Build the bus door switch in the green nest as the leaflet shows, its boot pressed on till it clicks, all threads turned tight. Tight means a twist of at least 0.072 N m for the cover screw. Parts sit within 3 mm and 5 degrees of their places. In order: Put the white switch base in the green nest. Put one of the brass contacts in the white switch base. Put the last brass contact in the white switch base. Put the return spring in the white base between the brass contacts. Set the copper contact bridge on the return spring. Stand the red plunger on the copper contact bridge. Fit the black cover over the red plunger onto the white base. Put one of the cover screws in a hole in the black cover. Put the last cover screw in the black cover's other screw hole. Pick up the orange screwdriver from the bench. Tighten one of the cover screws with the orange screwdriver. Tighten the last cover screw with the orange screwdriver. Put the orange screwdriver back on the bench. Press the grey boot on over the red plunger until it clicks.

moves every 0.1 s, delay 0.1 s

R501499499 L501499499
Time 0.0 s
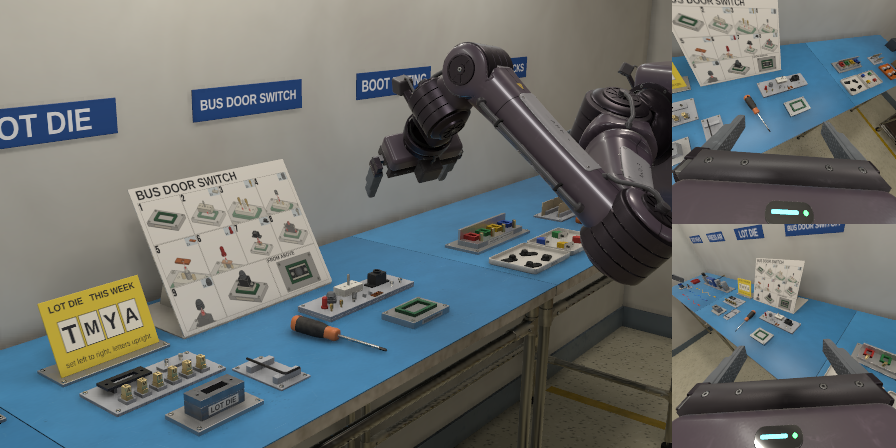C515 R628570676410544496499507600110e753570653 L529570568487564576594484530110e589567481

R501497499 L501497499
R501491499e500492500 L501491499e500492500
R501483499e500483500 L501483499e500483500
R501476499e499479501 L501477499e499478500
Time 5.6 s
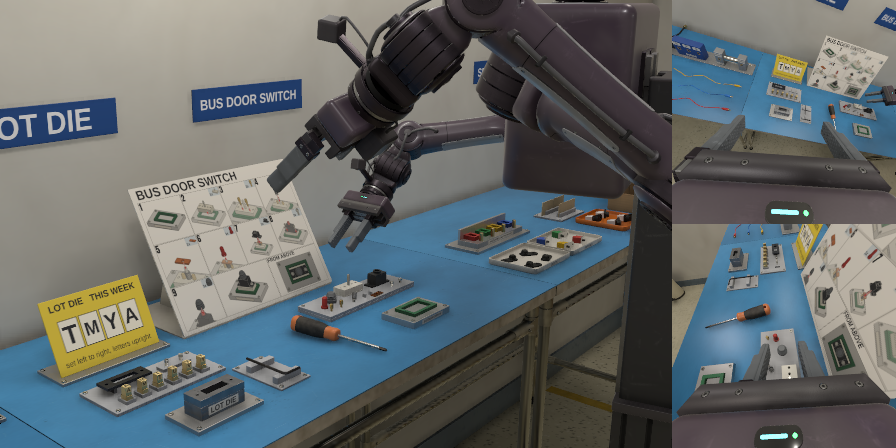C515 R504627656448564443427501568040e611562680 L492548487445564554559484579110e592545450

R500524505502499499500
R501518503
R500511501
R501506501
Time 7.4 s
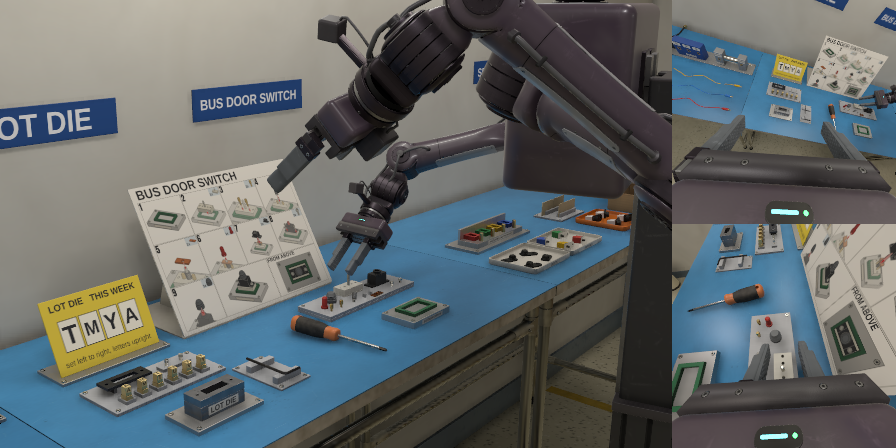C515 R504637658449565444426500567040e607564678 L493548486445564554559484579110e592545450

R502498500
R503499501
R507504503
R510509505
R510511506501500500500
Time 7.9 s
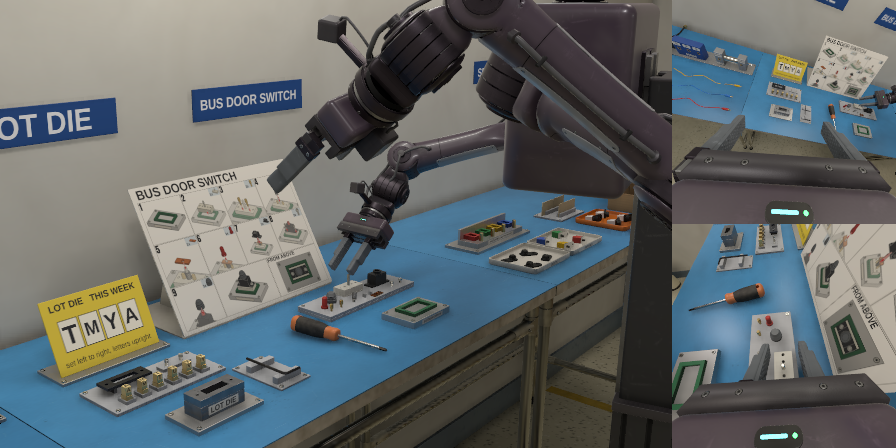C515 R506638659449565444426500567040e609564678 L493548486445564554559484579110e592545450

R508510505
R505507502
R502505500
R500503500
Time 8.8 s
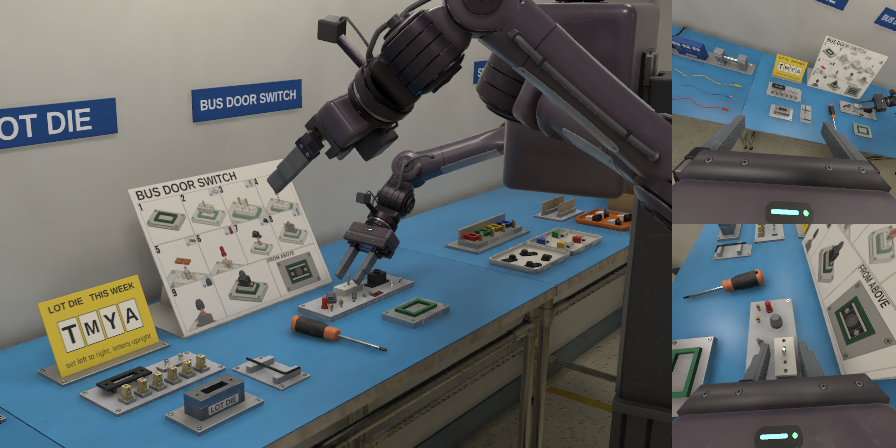C515 R508643660449566444426500567040e609565678 L493548487445564554559484579110e592544450

hold
R501501499
R501503499
R501504499
R501504499
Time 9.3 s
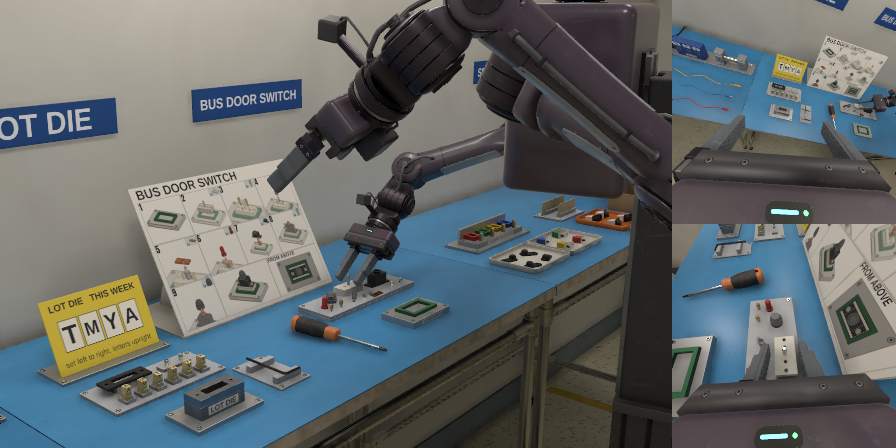C515 R508644660449566444426500567040e608566678 L493548486445564554559484579110e592545450

R501504500
R501503500
R501501500
R501501500
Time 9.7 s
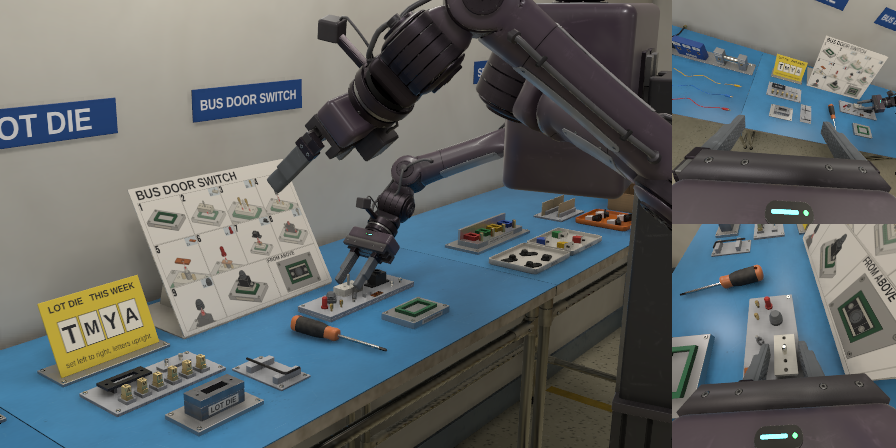C515 R508645660449566444426500567040e608566677 L493548486445564554559484579110e592544450

R501500500499500500460
R501499500
hold
hold
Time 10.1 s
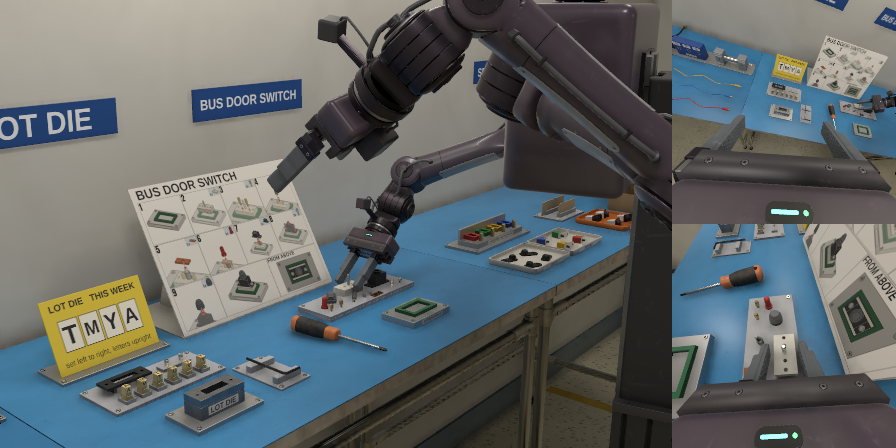C515 R508646660449565444426500567032e607566677 L493548486445564554559484579110e592545450

hold
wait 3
R501496500
R502492499
R505486497e510499501
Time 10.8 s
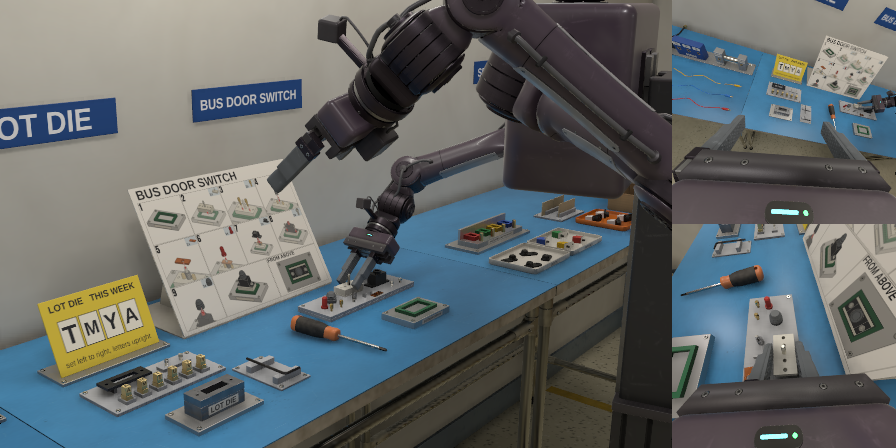C515 R508645660449565444426500567031e608566678 L493548486445564554559484579110e592545450

R510482493
R519482486
R527484480500499501500
R535488473
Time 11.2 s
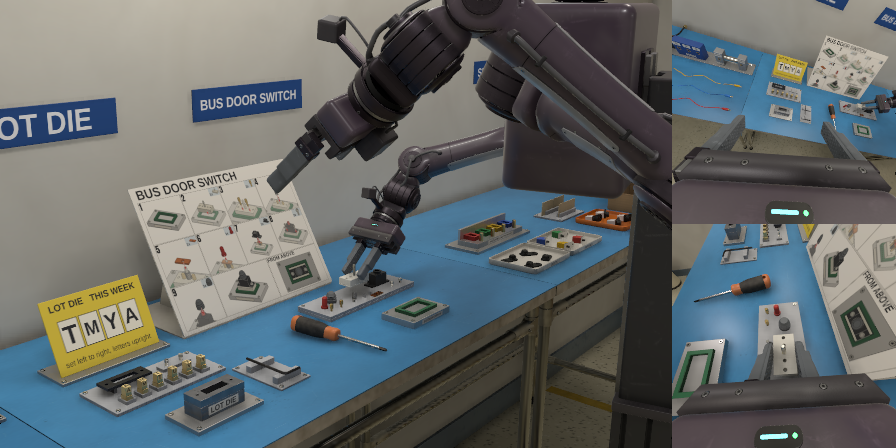C515 R514638656449566444426500567031e619563679 L493548487445564554559484579110e592544450

R540492470
R540496469
R538500471
R533505474500499500500
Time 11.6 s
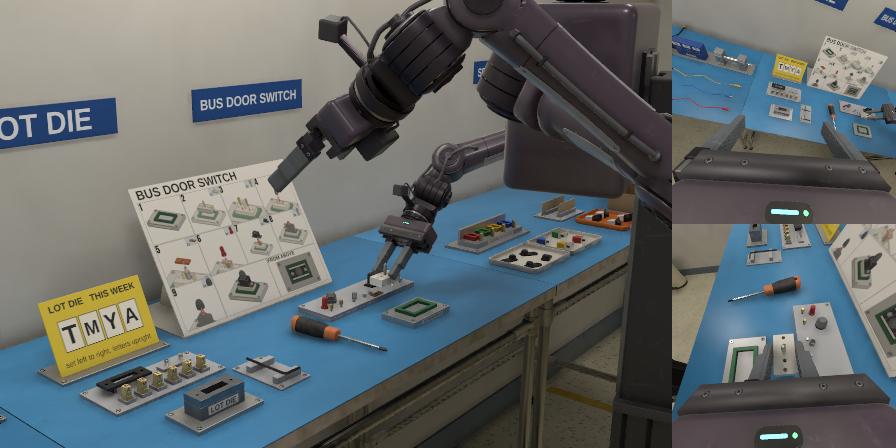C515 R531635643449565444426500567031e636557680 L493547486445564554559484579110e592544450

R528508478
R520511485499499500500
R513512491
R507510496
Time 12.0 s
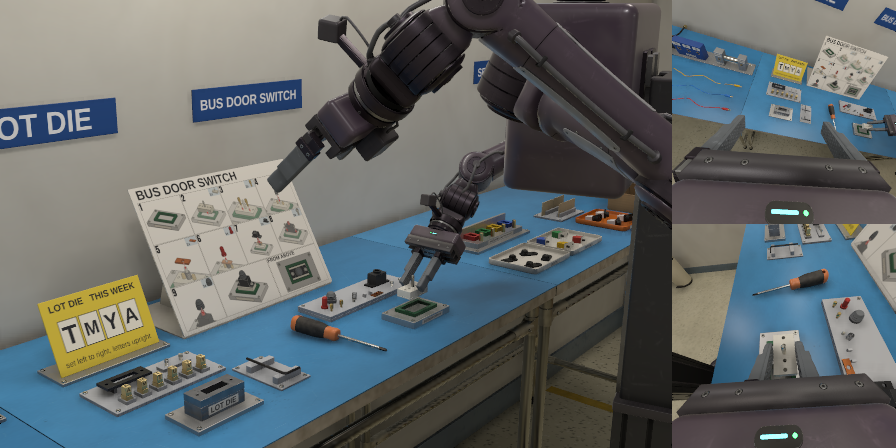C515 R541639634450565443425500566031e640555679 L493548486445564554559484579110e592544450

R503507499
R501505499
R501503499
hold
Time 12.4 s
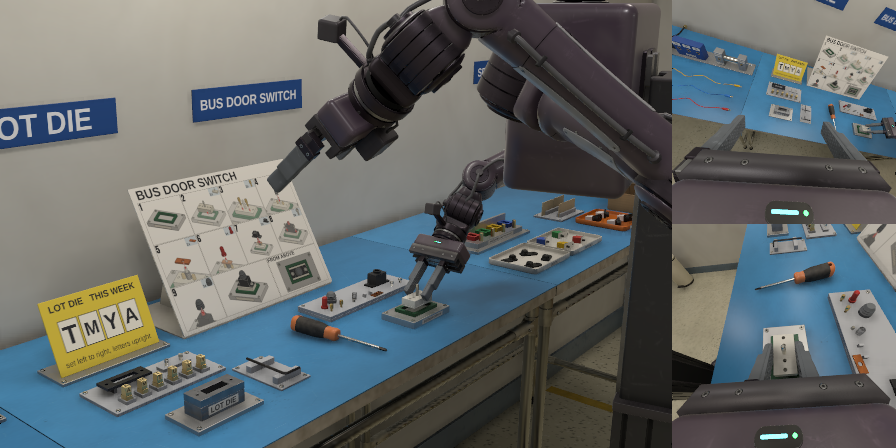C515 R542642633450565443425500566031e640556678 L493548487445564554559484579110e592544450

hold
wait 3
R500500500
hold
R500501500
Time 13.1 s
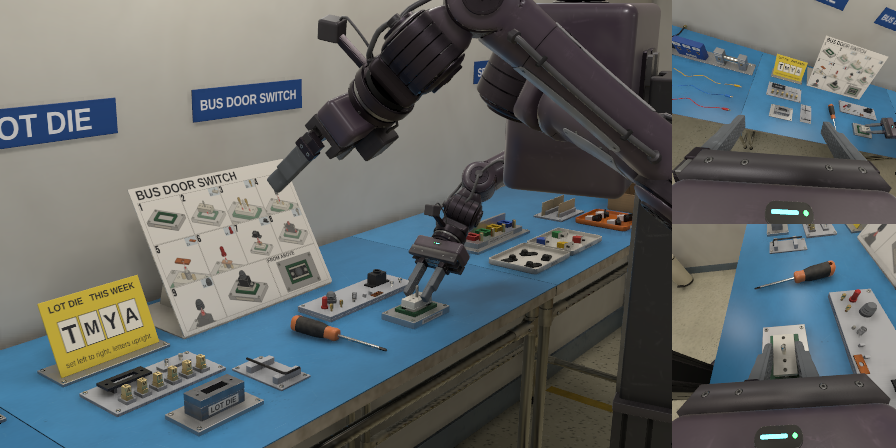C515 R542643634450565443425500566031e640556678 L493548487445564554559484579110e592544450

R501501500
R501501500
R501502500
R501502499
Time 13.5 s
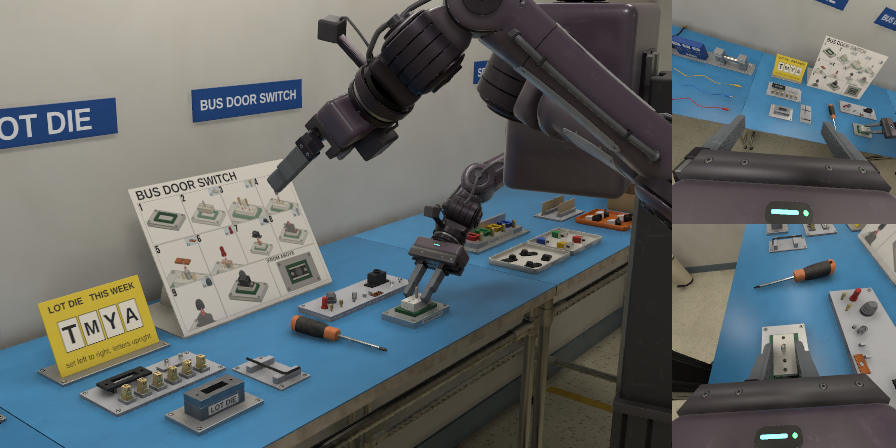C515 R542644634450565443425500566031e639557678 L493548487445564554559484579110e592544450

R501502499
hold
R501500500
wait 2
R501500500
R501501500
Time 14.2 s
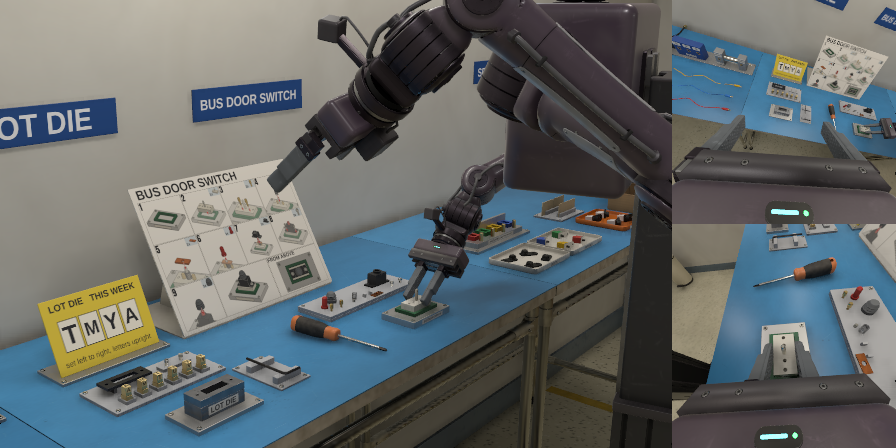C515 R542644634450565443425500566031e639558678 L493548487445564554559484579110e592544450

R501502500
hold
hold
R501500500501500500510
R501500500501500500507
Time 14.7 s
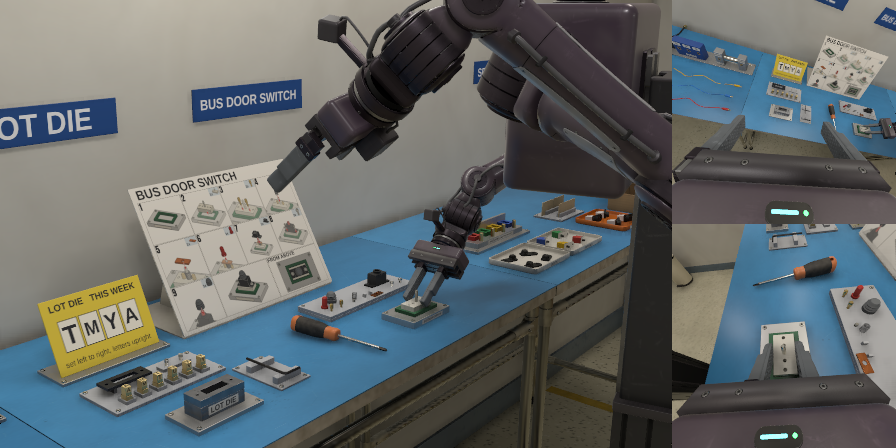C515 R542645634450565443425500566031e639558678 L493548486445564554559484579110e592544450

hold
hold
hold
hold
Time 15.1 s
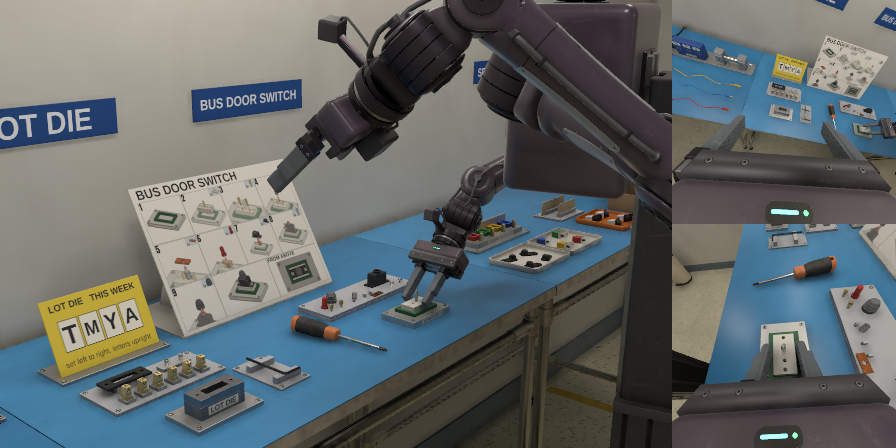C515 R542645634450566443425500566038e639558678 L493548487445564554559484579110e592544450

hold
hold
R501496499
R501492499500500500478
R500485500
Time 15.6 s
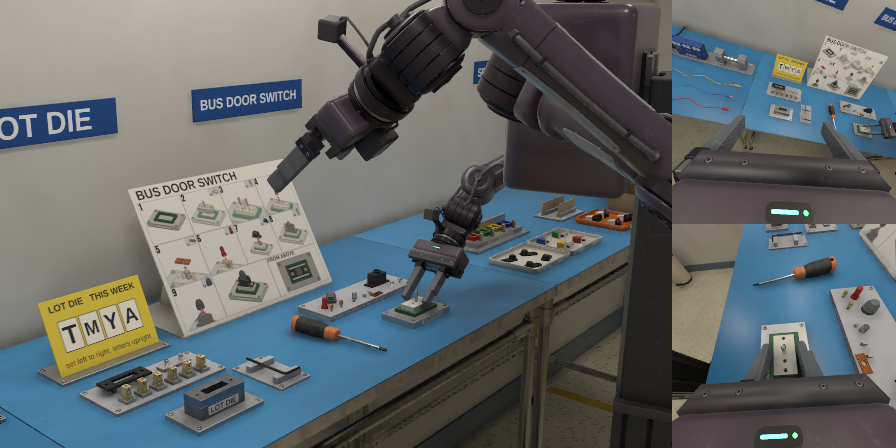C515 R542644633450566443425500566038e639557678 L493548487445564554559484579110e592544450

R496479500
R487476502
R476477503
R463483504
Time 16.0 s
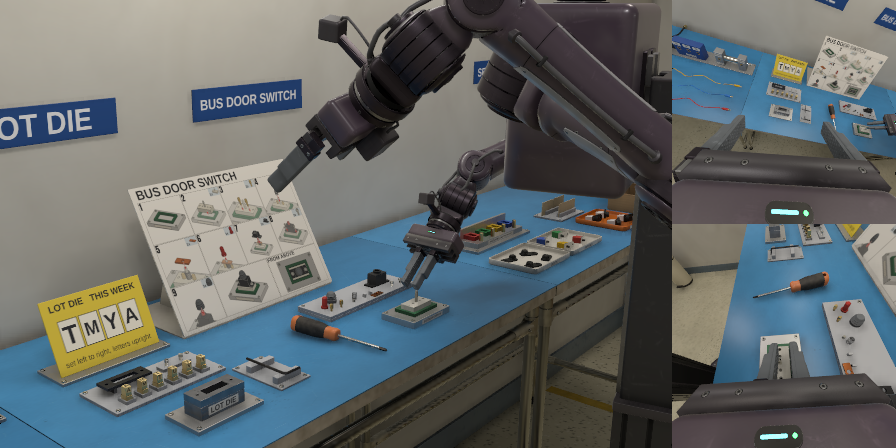C515 R536634634450566443425500566016e637555680 L493547486445564554559484579110e592544450

R454492505
R452501505
R454508505
R462512504
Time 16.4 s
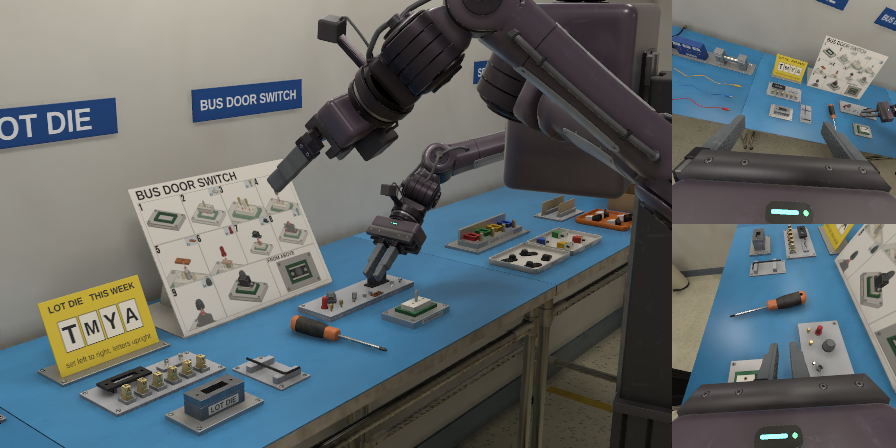C515 R515634637450566443425500566016e621566677 L492548487445564554559484579110e592544450

R470513503500501500500
R481514502
R489514502
R495511501
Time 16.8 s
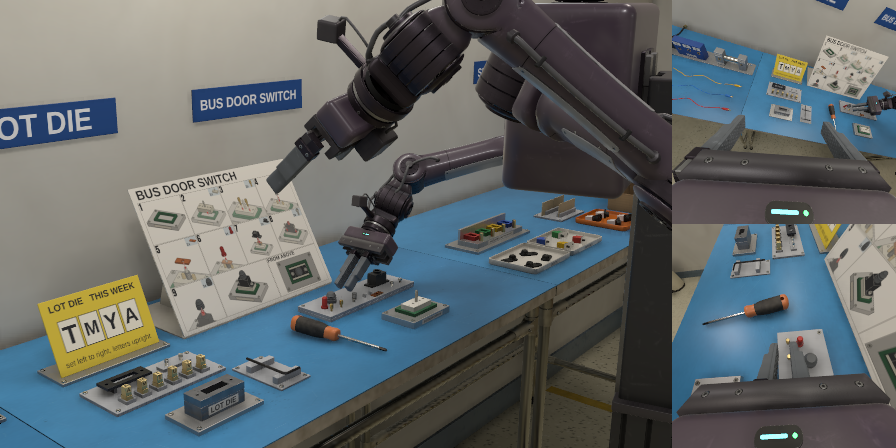C515 R505640638450566443425501566016e610570674 L493548486445564554559484579110e592544450

R499508500
R502505501
R502502501
R501500500
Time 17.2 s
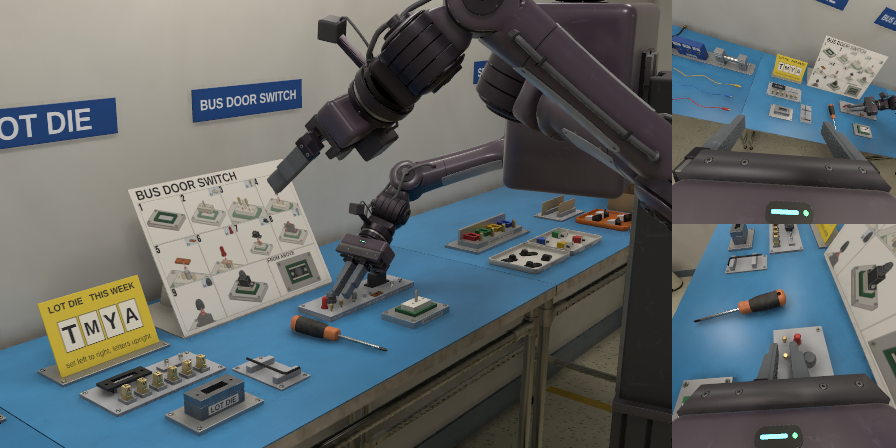C515 R504643638450566443425500566016e609571673 L493548486445564554559484579110e592544450

hold
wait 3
R501501500
R501503500
R501504500500499501500
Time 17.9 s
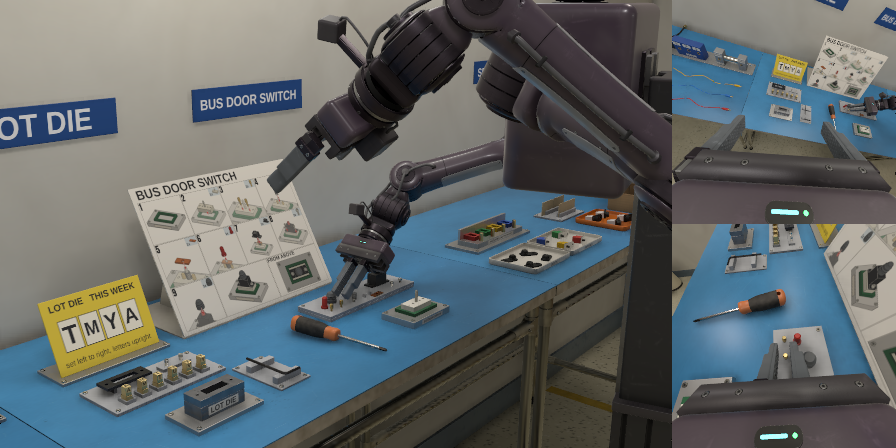C515 R504644638450566443425500566016e609571673 L493548486445564554559484579110e592544450

R501504501
R501504501
R501503500
R501502500
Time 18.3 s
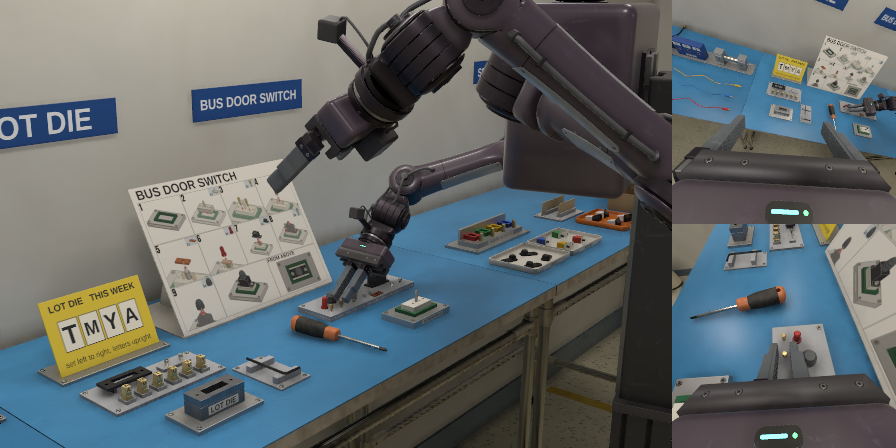C515 R504646638450565443425500566016e608572673 L493548486445564554559484579110e592544450

hold
hold
R501499500500500500484
hold
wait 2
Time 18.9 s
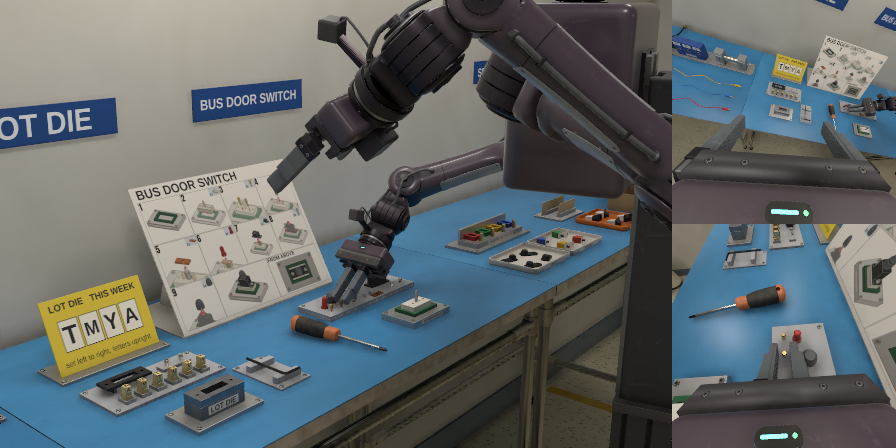C515 R504646638450565443425500566015e608572673 L493548486445564554559484579110e592544450

hold
hold
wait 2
R501497500
R502493500
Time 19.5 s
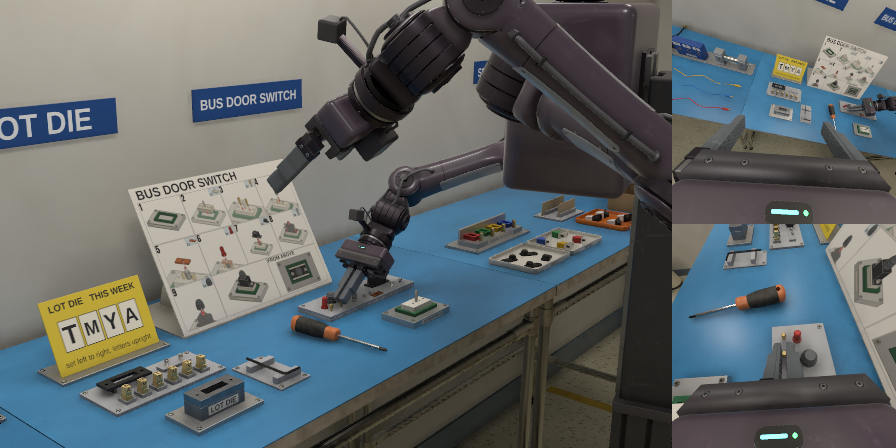C515 R504646638450565443425500566006e608572673 L493548486445564554559484579110e592544450

R507489499
R513487498e514498503
R521486497
R530486495
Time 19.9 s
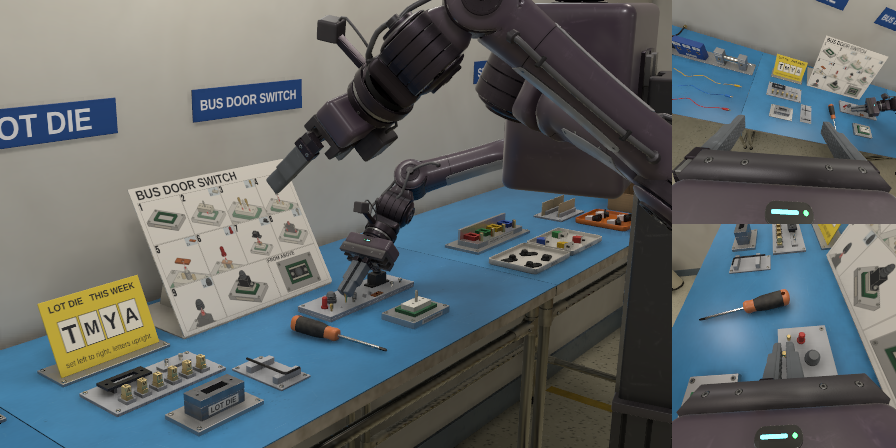C515 R509641637450565443425500566006e614570674 L492548486445564554559484579110e592544450

R537486493
R541487492
R542489492
R540491493
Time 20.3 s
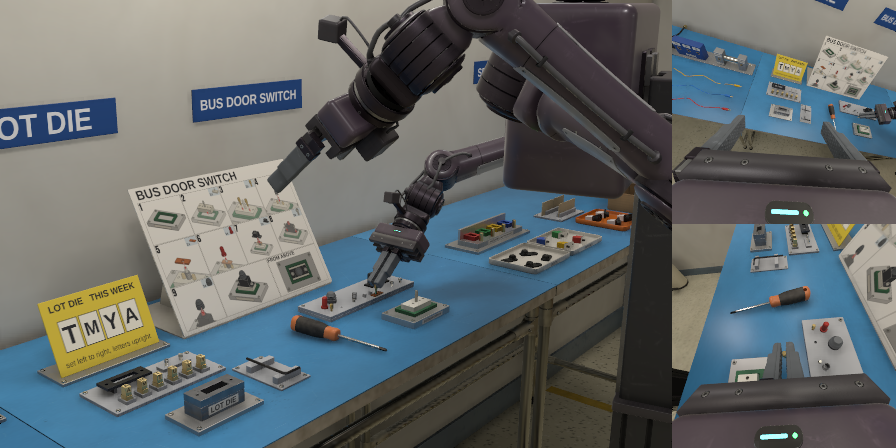C515 R526635634450566443425500566006e631562678 L493548486445564554559484579110e592544450

R535496494
R529500494
R521505496
R513509498
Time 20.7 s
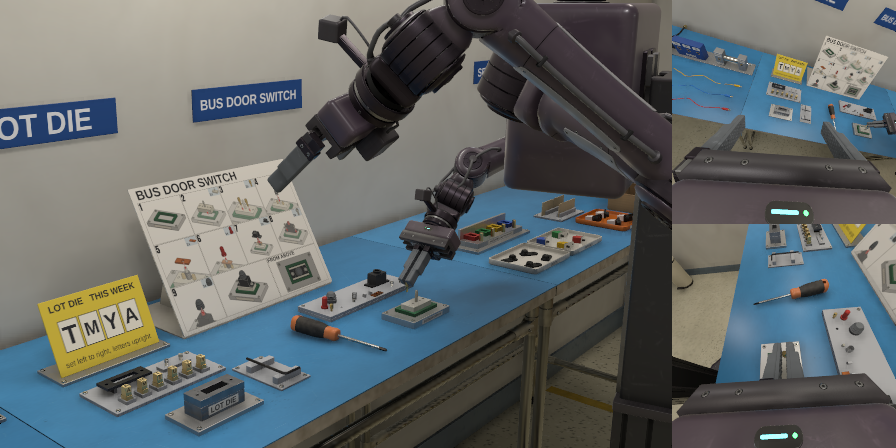C515 R538635631450565443425500566006e639555679 L493548486445564554559484579110e592544450

R506509499
R502506499
R501503500
R501502500
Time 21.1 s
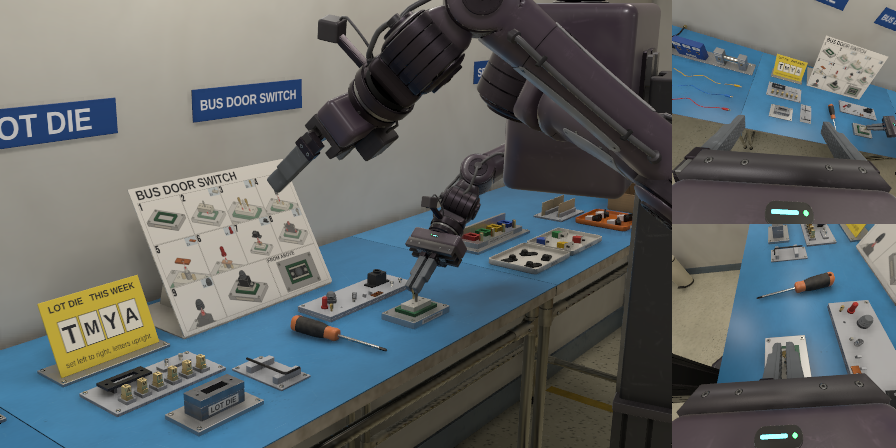C515 R540638631450565443425500566006e640556679 L493548487445564554559484579110e592544450

hold
hold
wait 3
R500501500
R500502500
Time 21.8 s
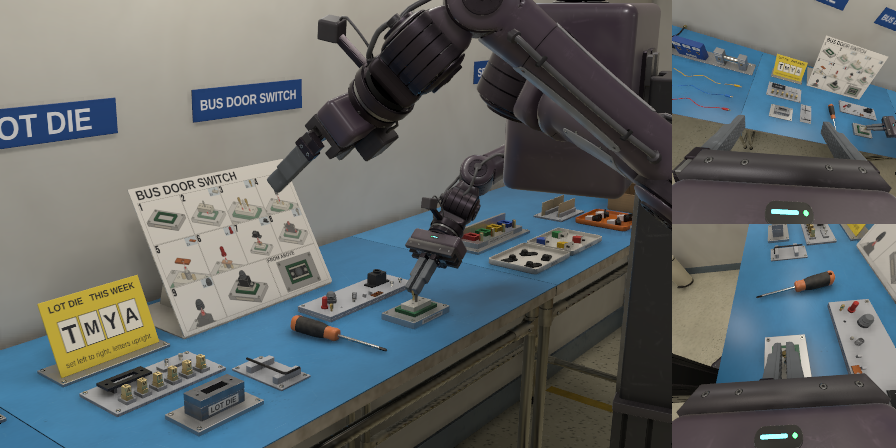C515 R540639631450565443425500566006e640556679 L493548487445564554559484579110e592544450

R501503500
R501503501
R501503501
R502503500
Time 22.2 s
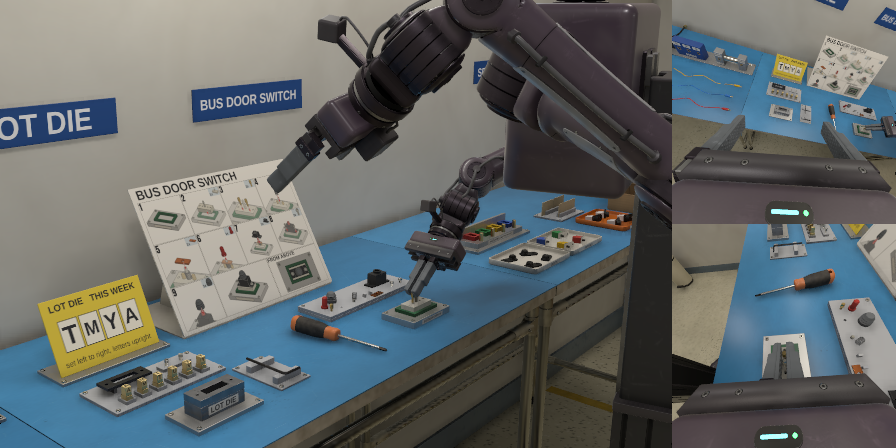C515 R539640631450565443425500566006e639557678 L493548487445564554559484579110e592544450

R502503500
R501503500
hold
hold
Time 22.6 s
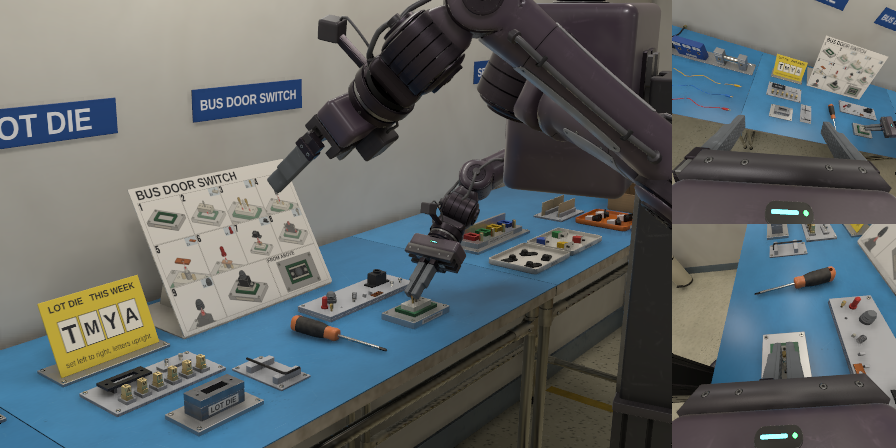C515 R540641631450565443425500566006e639558678 L493548486445564554559484579110e592544450

hold
R501501499
R501502499
R501503500
R502504500
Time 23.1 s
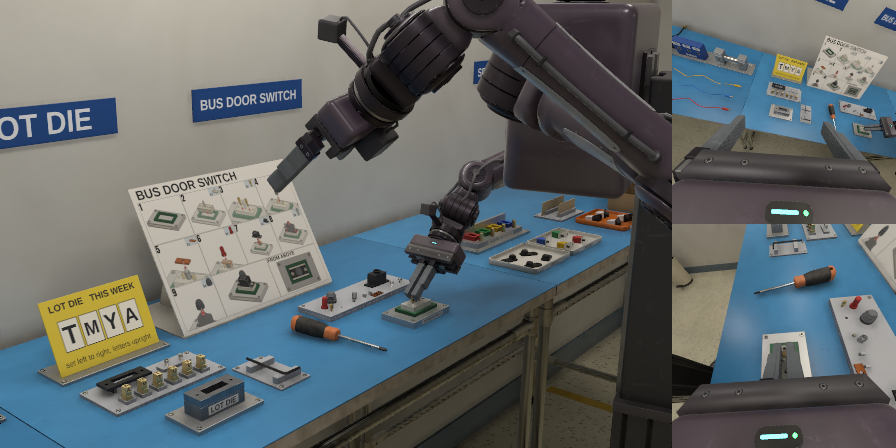C515 R539642631450565443425500566006e639558678 L493548486445564554559484579110e592544450

R502503500
R501503500500500500510
R501501500500500500508
hold
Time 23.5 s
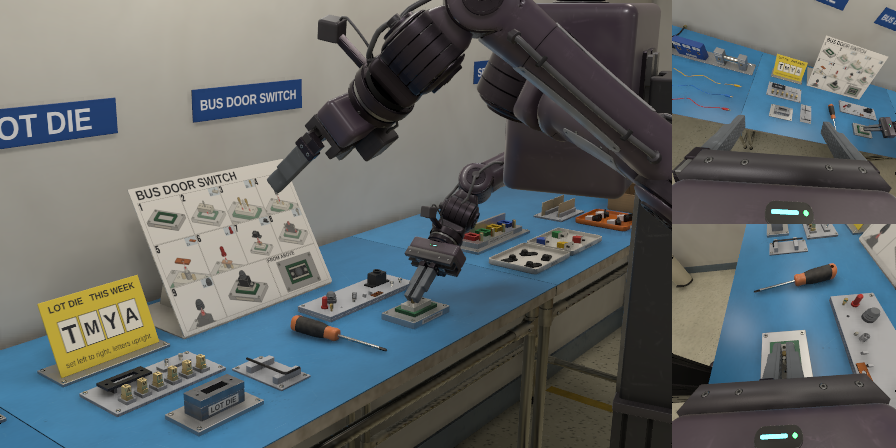C515 R540643631450565443425500566006e639559678 L493548486445564554559484579110e592544450

R501500500
hold
hold
hold
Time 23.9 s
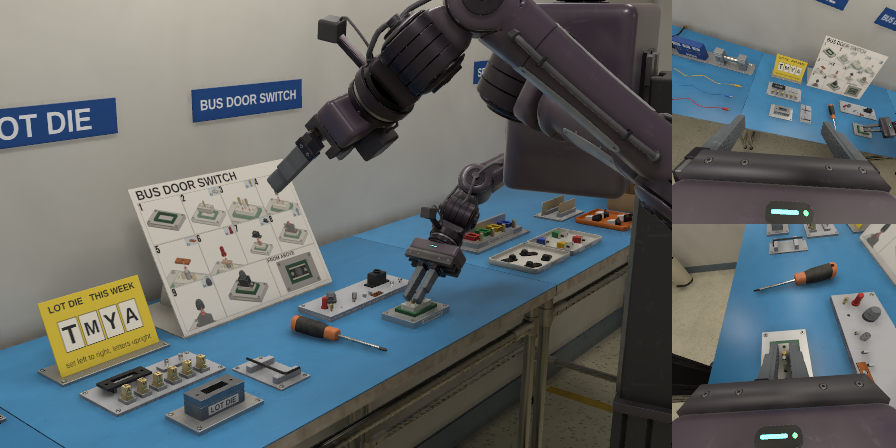C515 R540643631450565443425500566014e639559678 L493548487445564554559484579110e592544450

hold
R501496500
R501492500
R501486500500501500500
R500482500500502500500
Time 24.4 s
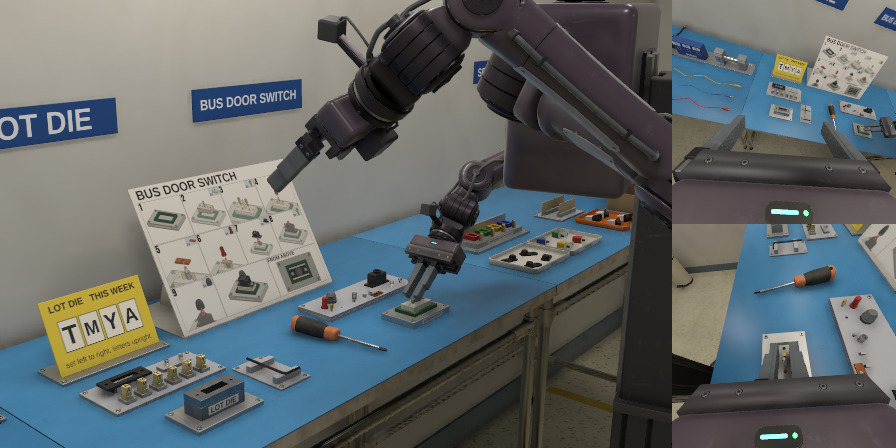C515 R540640631450565443425500566014e639557678 L493548487445564554559484579110e592544450

R495485500500506500500
R490491500500510500500
R487495500500514500500
R484497500500516501500
